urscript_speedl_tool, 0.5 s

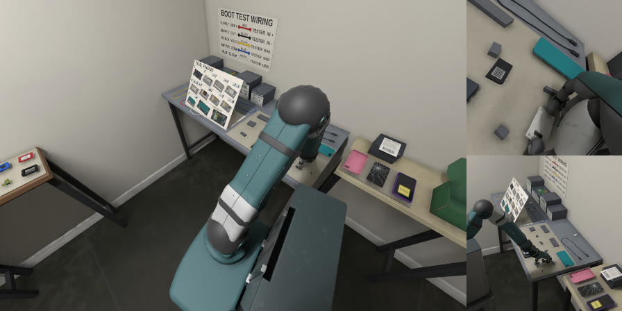R 360 686 520, -4 100 6, 78 0 62, 25, tips 17 19 106, 16 75 108, 6 44 67. Base. Head -59 50. Camera 1540, 0 77 64, 100 0 0

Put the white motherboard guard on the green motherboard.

speedl(in_tool([0.000, 0.001, -0.009, 0.00, 0.00, 0.00]), a=5)
rq_move(196)
set_thumb([0.000, 0.000, 0.000])
set_index([0.000, 0.000, 0.000])
set_middle([0.000, 0.000, 0.000])
set_base([0.000, 0.000, 0.000])
set_head([0.00, 0.00])
